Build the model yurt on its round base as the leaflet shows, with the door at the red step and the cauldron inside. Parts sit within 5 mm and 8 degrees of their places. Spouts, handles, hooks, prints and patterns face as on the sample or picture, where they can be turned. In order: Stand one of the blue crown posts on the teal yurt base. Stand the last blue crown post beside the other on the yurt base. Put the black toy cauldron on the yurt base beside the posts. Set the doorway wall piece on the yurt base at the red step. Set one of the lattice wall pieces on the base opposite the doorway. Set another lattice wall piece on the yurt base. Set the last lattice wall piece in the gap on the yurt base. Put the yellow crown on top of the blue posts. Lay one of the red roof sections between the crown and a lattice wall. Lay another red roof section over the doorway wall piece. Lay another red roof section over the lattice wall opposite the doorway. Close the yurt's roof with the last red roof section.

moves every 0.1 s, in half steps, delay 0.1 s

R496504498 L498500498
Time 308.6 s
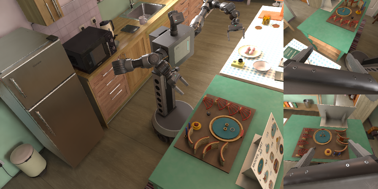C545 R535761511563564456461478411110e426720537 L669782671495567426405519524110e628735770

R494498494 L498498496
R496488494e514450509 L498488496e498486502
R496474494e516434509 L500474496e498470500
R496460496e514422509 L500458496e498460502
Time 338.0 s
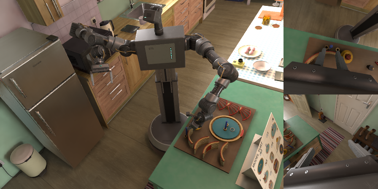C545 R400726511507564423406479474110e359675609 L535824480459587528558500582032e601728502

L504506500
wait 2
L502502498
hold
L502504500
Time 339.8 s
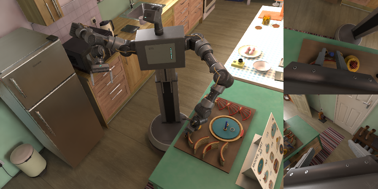C545 R400726511507564423406479474110e359675609 L530839484460588528558500582032e596738501

hold
hold
L504502500500500500468
hold
hold
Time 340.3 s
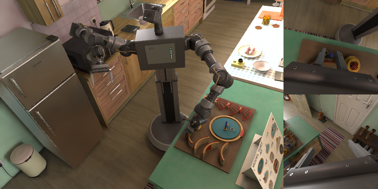C545 R400726511507564423406479474110e359675609 L529840484460588528558500582032e595739501

hold
hold
hold
L502500498
L502492498
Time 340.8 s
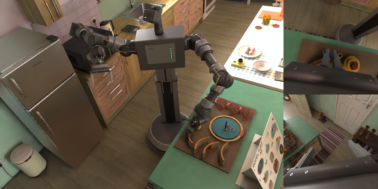C545 R400726511507564423406479474110e359675609 L529840484460588528558500582010e595739501

L502482500
L502462500
L502442500
L502424500
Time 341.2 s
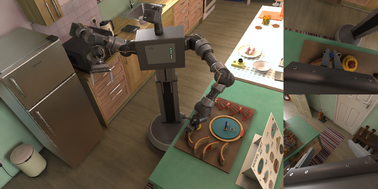C545 R400726511507564423406479474110e359675609 L529834484460588527558501582010e597736501

L506418502502498500500e504432494
L518424501502494500500e516440501
L536440503500486500500e537452513
L556464506500478500500e559476522
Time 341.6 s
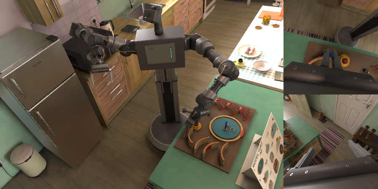C545 R400727511507564423406479474110e359675609 L531818485460588526555500584010e602724502

L574484507500470500500e573490531
L588500508502464500500e580504541
L592510510500462502500e578506547
Re478540511 L592518510500462502500
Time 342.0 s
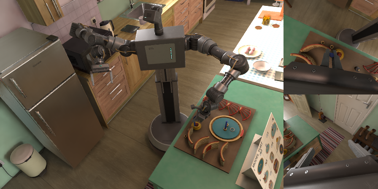C545 R400726511507564423406479474110e359675609 L547814486455588517535500594010e619722510

L592520508500462500500
L592524510502462500500e564510553
L592518506500462500500
L592522508500464500500
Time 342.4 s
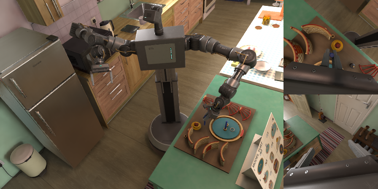C545 R400726511507564423406479474110e359675609 L565818488452588504508500600010e637725524

L594522508500462500500
L594522508500462500500
L592522508500462500500
L594524508500462500500
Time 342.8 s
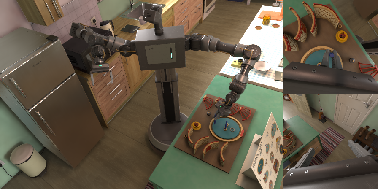C545 R400726511507564423406479474110e359675609 L584821490452588491481500598010e649727538

L592524508500464500500
L582526507500468500500
L568528505500472500500
L546524502500482498500
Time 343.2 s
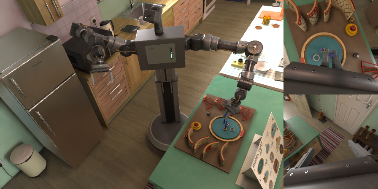C545 R400726511507564423406479474110e359675609 L601826492456587480458500591010e656729551

L526518501500490498500
L510512500500496500500
hold
L502504498
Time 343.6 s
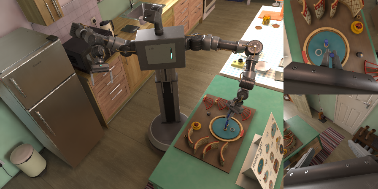C545 R400726511507564423406479474110e359675609 L606828493458588476452501588010e657730555

hold
L504504500
hold
hold
hold
